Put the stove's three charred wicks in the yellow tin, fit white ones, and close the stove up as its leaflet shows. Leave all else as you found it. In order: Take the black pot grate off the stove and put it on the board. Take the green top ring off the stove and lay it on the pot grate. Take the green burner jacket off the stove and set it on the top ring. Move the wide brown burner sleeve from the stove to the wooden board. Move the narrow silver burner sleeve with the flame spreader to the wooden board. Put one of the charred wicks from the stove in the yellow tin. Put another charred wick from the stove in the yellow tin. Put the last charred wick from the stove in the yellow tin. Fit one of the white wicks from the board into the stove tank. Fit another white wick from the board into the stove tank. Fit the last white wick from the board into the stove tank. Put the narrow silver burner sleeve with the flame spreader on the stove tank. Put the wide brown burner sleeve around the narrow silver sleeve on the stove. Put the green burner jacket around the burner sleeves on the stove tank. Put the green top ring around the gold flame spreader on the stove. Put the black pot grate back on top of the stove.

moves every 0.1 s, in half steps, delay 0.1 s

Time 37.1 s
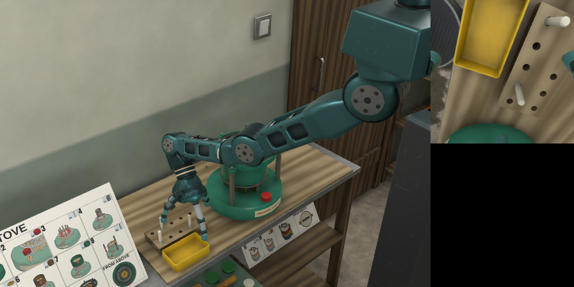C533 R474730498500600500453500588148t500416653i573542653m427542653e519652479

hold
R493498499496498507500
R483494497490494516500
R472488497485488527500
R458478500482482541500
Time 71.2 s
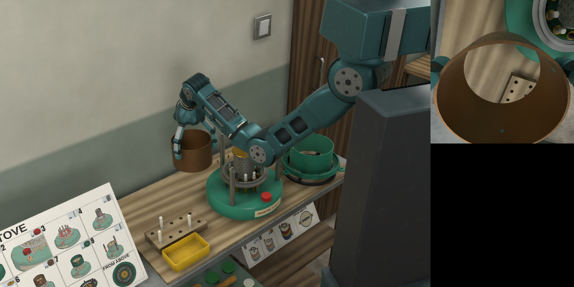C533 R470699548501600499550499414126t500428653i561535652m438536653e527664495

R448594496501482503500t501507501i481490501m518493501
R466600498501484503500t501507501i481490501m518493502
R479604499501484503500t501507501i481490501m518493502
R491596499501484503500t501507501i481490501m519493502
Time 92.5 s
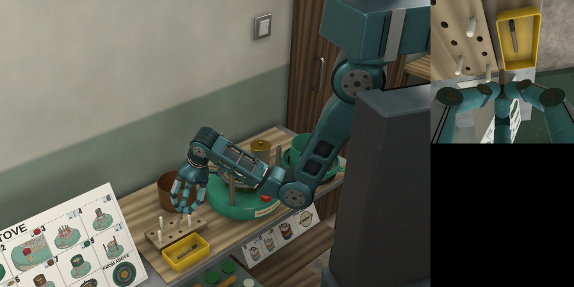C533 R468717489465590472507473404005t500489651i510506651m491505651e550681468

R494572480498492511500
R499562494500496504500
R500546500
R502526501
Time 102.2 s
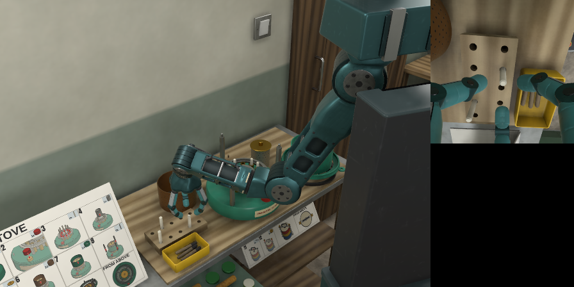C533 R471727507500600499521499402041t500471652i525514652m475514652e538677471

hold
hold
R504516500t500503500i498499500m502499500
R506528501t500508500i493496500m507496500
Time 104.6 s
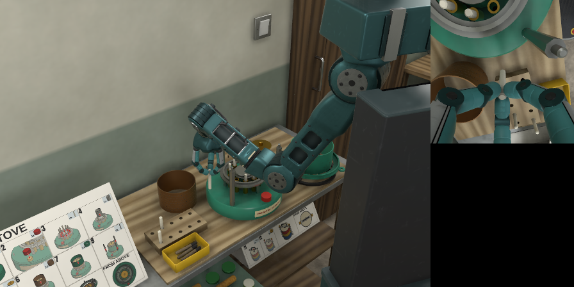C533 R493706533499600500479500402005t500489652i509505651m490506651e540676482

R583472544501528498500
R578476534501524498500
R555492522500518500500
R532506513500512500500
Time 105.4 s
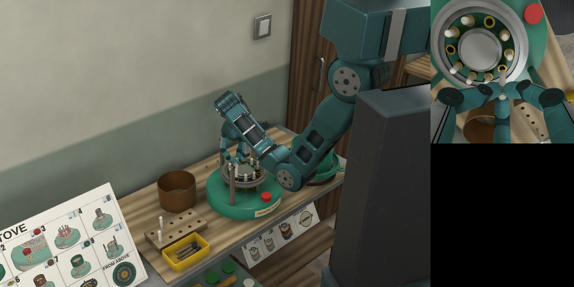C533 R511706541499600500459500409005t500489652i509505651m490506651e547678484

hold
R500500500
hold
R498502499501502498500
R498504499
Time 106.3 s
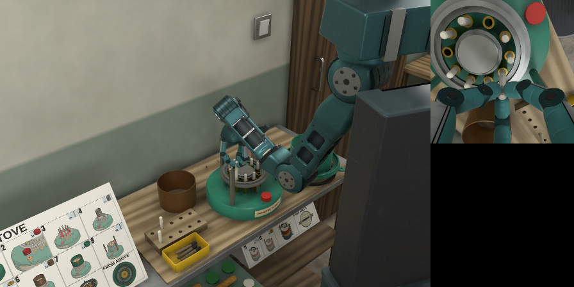C533 R511711541500600500457500410005t500489652i509505651m490506651e548678484

R500540500500510500500
R501540498500508500500
R500534500
R500526500
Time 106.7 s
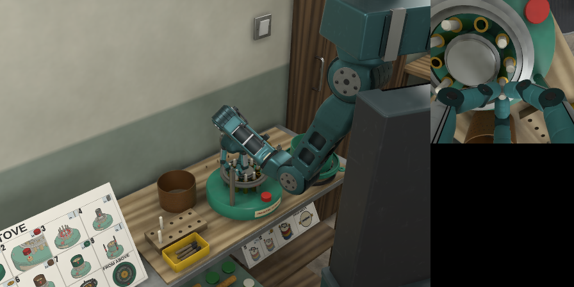C533 R511718541501600500452500412005t500489652i509505651m490506651e549678483

R500514500
hold
hold
Rt500505498i494497497m506497497
R500500500t500502499i498499499m502499499
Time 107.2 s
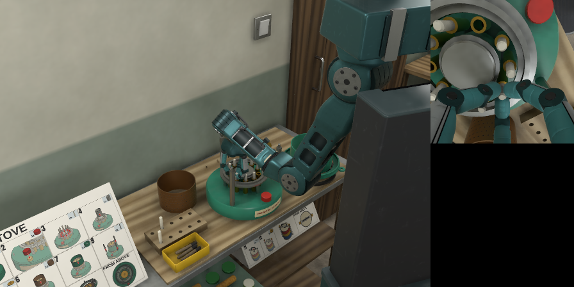C533 R511720541500600501452501412006t500489652i509505651m490506651e549679482

R500498500t500499500i501500500m499500500
R500494500t500499500i501501500m499501500
R500474500500498500500t500498500i502501500m498501500
R496450500500494500500t500498500i502501500m498501500
R486434496500488500500t500494500i505503500m495503500
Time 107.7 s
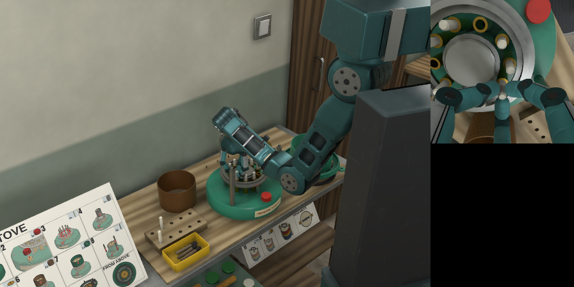C533 R510715541500600501454501411010t500487652i511507652m488507651e548678483

R470432491500482500500t500488500i510506500m490506500
R445448483500480500500t500486501i512507501m488507501
R420468477498478499500t500489500i510506501
R407490469498476499500
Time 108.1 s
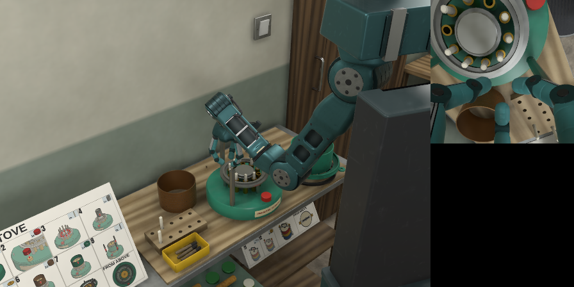C533 R502704538500600501465501406033t500474652i521512652m479512652e544676484

R402506461500476500500t500498500
R403520455499476502500
R408526451499474502500
R413532447499474502500
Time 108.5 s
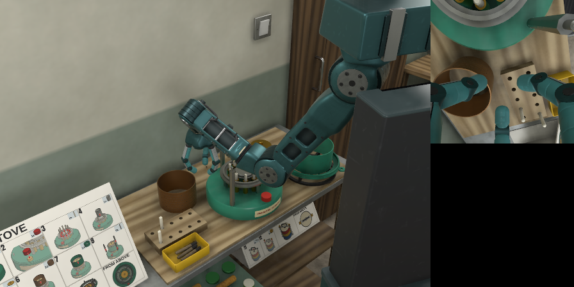C533 R479707529501600500486500401041t500471652i525514653m475514652e531671482

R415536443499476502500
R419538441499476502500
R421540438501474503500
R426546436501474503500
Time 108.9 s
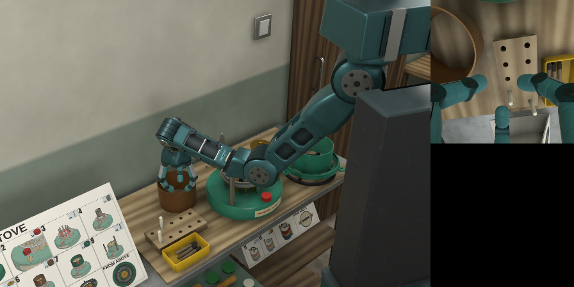C533 R461715516501600500504500400041t500471652i525514653m475514652e524668478

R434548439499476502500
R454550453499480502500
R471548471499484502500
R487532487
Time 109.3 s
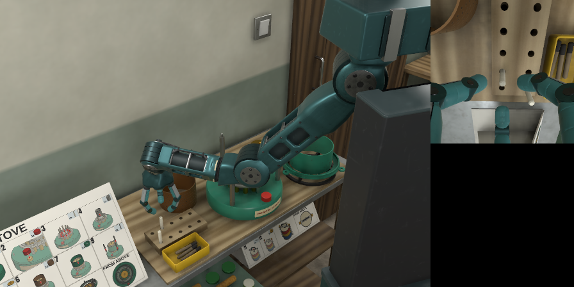C533 R450726505501600499520499402041t500471652i525514653m475514652e518664474

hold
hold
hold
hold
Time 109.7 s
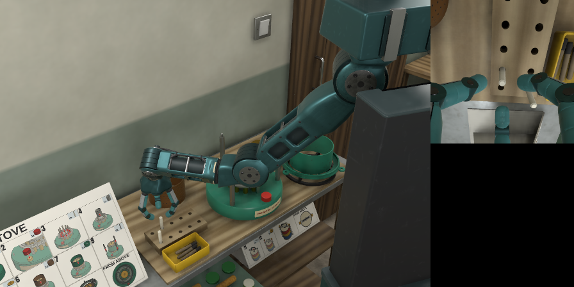C533 R450727505500600499520499402041t500471652i525514653m475514652e518664474

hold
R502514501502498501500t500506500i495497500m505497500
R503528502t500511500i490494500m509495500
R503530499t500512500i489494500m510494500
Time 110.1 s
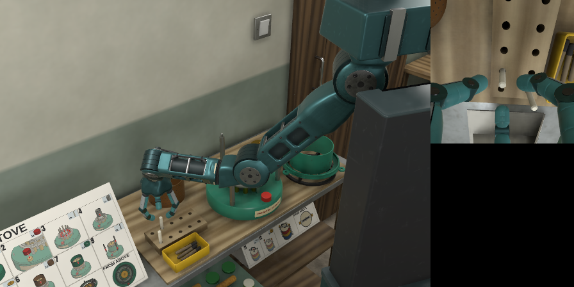C533 R450730505500600500521500402032t500476653i522512653m479512653e518665474

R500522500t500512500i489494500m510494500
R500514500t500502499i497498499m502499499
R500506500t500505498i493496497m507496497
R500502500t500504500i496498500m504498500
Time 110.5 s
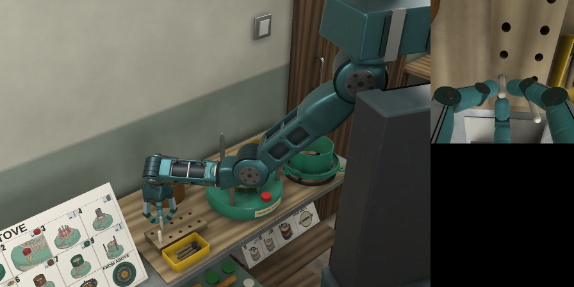C533 R450734505500600500521500402014t500485652i513507652m487508652e518664474

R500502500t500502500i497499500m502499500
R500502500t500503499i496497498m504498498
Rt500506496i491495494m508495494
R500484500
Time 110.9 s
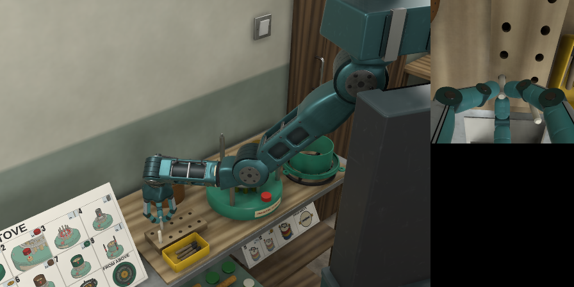C533 R450734505500600500521500402006t500488651i509505651m490506651e518664474

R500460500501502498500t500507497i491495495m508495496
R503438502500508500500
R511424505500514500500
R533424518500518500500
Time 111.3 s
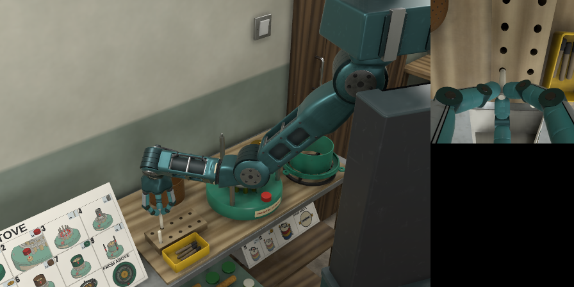C533 R451722506499600500516500401005t500489651i509505651m490506651e519665474

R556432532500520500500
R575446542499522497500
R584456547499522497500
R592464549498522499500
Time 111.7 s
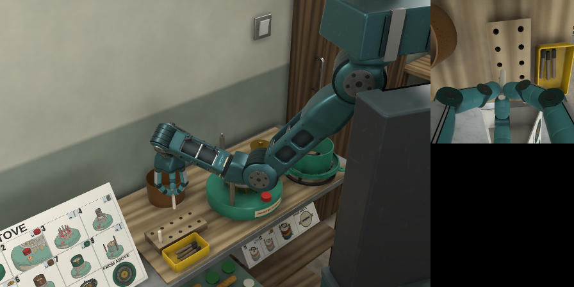C533 R465710513499600500501500400005t500489651i509505651m490506651e526670476

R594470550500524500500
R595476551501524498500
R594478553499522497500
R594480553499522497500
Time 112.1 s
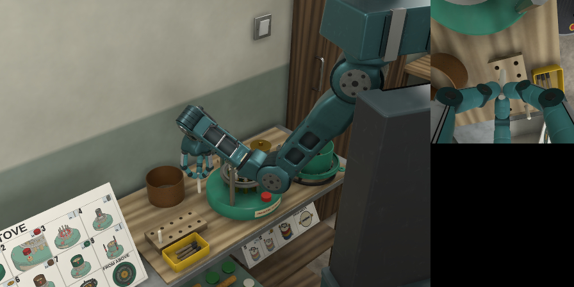C533 R486704524499600500484500401005t500488651i509505651m490506651e536675480

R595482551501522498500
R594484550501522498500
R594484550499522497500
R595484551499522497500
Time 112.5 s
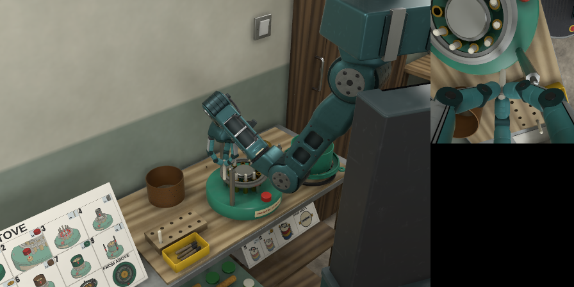C533 R506700535499600500468500405005t500488651i509505651m490506651e544677483

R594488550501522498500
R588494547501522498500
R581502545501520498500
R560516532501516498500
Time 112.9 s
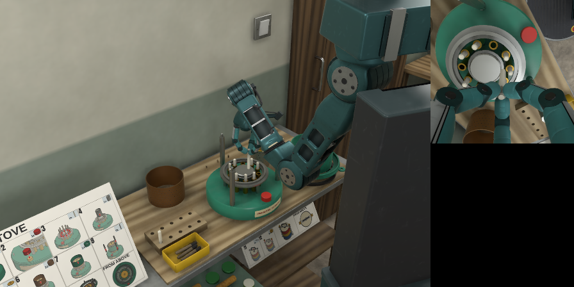C533 R525699545500600500453500412005t500488651i509505651m490506651e551678487

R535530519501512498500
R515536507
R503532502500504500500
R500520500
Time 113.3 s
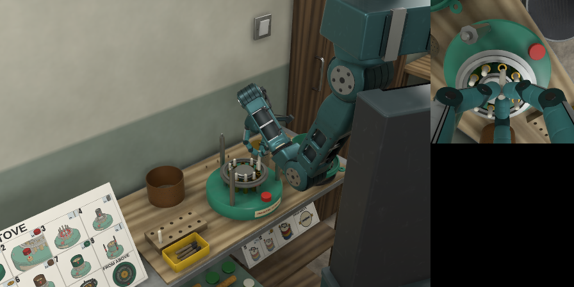C533 R530705548500600500448500414005t500488651i509505651m490506651e554679486

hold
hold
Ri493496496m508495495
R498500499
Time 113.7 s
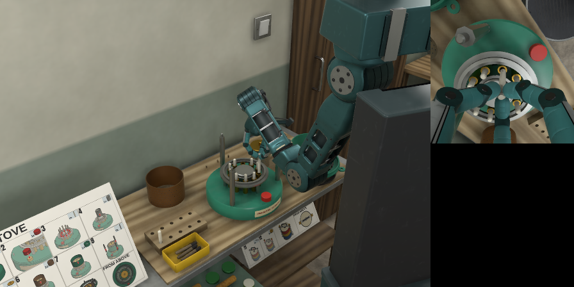C533 R530706548500600500447500415005t500488651i509505651m490506651e554679485

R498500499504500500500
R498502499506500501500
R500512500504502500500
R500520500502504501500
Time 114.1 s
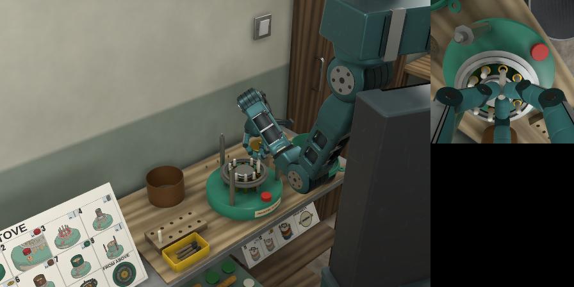C533 R529707548500600503447502415005t500488651i509505651m490506651e555680484

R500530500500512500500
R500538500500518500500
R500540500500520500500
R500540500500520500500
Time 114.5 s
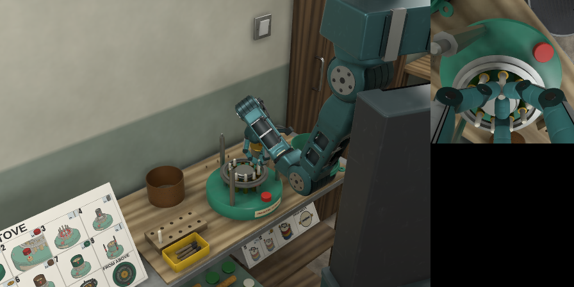C533 R529715548500600503438502422005t500488651i509505651m490506651e556680483

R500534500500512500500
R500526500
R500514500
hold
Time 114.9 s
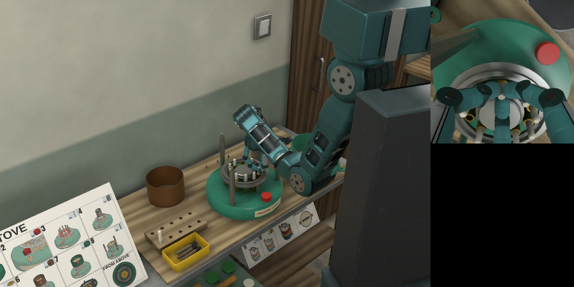C533 R529720548500600503434502425005t500488651i509505651m490506651e556680482

hold
R500500500t500503498i496498498m504497498
R500498500t500501500i499500500m501500500
Rt500499500i501500500m499500500
R500494500t500498500i501501500m499501500
R500474500500498500500t500498500i502501500m498501500
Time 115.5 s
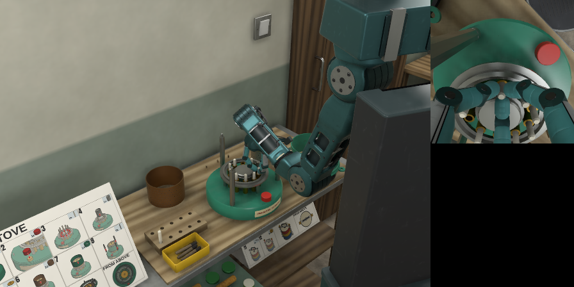C533 R529720548500600503434502425008t500487652i510506651m489506651e556680482

R498450499500492500500t500497500i503501500m498501500
R490426496500484500500t500491500i509505500m492505500
R480414490498476499500t500486501i513508501m487507501
R462422481498474499500i512507501
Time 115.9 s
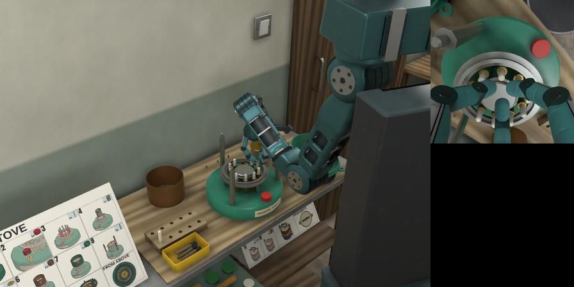C533 R528708547500600503440502420019t500481652i514508651m485509651e555680484

R444436473498472499500
R426456464498472499500t500497500
R414474457498472499500i502501500
R408492451498472499500
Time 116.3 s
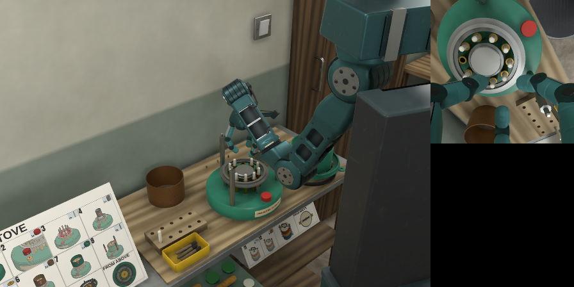C533 R513695540500600502461502408040t500471653i524514652m475514652e545676486

R409504446498472499500
R412514444499474502500
R415520443499474502500m499500500
R415526443497474501500
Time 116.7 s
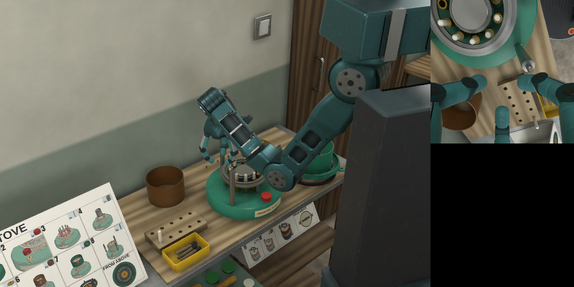C533 R496697529501600502477502403041t500471653i525515652m475514652e540675482

R416530442497474501500
R418532438499474502500
R422534436499474502500
R423536434499474502500
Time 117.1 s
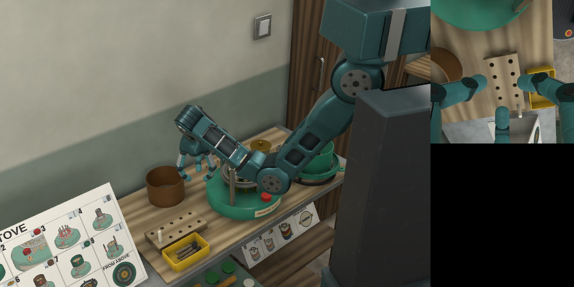C533 R476704515501600501499501400042t500471653i525515652m475515652e532673476

R426538433499474502500
R429542433499474502500
R431546432499474502500
R435552434499474502500
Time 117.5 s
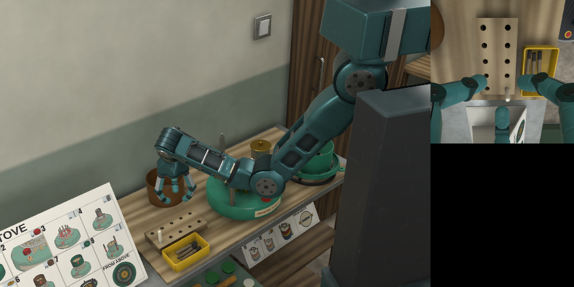C533 R462712502501600500516500401042t500471653i525515652m475515652e528671472

R442556438499474502500
R460558454501478503500
R476554474501482503500
R490534489
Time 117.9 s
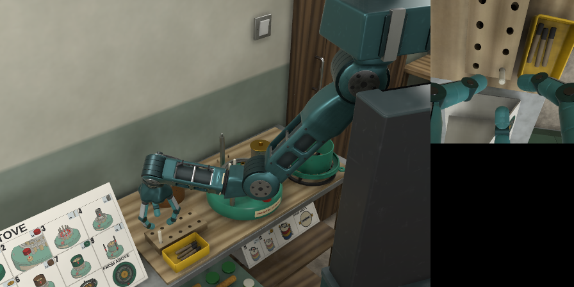C533 R451724490501600501533500406042t500471653i525515652m475515652e523669467

R498512499
hold
R502500501
R500502500t500503500i498499500m502499500
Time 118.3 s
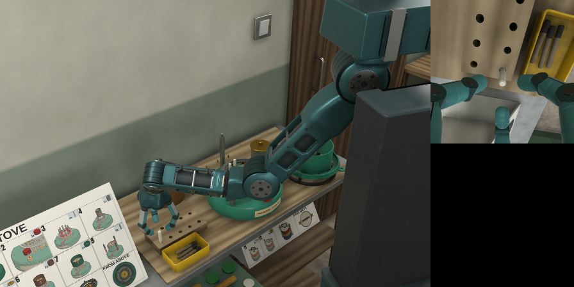C533 R451727490500600500535501406042t500471653i525515652m475515652e523669466

R502514501t500509500i493496500m507496500
R503526502498500499500t500512500i490494500m510494500
R503530502t500512500i490494500m510494500
R500524500t500511500i490494500m511494500
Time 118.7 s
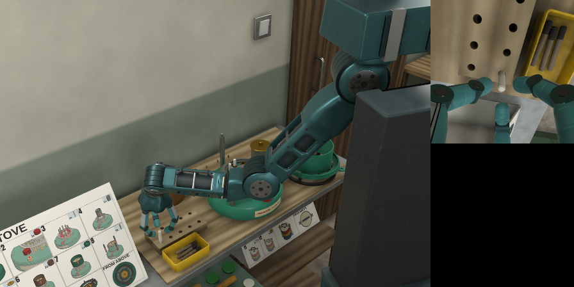C533 R451732490500600500535500406022t500482653i517510653m483510653e522669467

R499514502t500505500i496497500m505497500
R500506500t500504500i495497500m505497500
R500502500t500503498i497498498m503498498
R500502500t500506497i493496496m507496496
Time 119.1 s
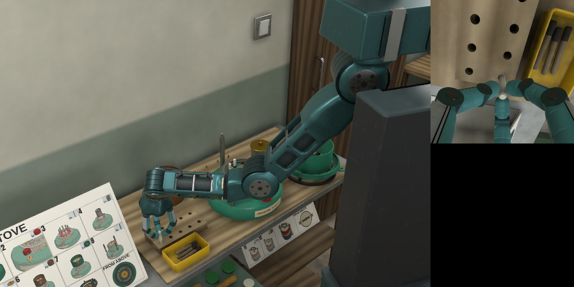C533 R451734490500600500535500406009t500488653i512507653m489507653e522668467

Rt500501499i499499499m502499499
Rt500503499i495497498m505497498
R500482500t500506497i491495496m509495496
R500462500t500509496i489494494m511494494
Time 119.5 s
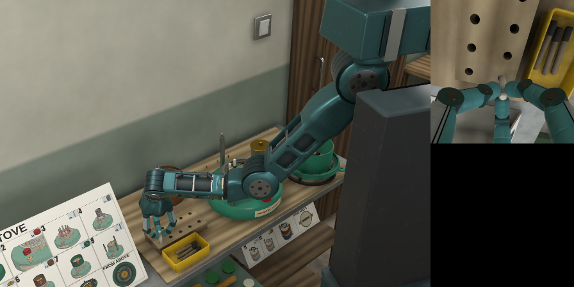C533 R451734490500600500535500406006t500489652i510506652m490506652e522668467

R503444502500508500500t500508496
R509434508500516500500
R525434527500522500500
R542442549500526500500
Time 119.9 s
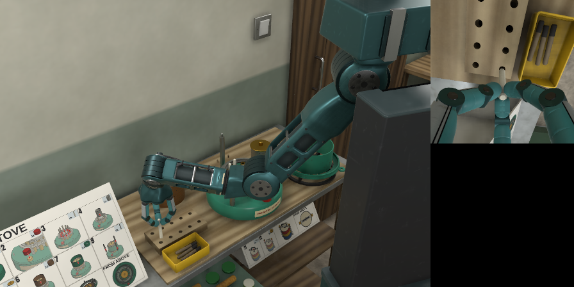C533 R453720492499600500526500403005t500490652i510506652m491505652e523669468

R558456566499530497500
R566466573499532497500
R568472577500532500500
R568474577500530500500
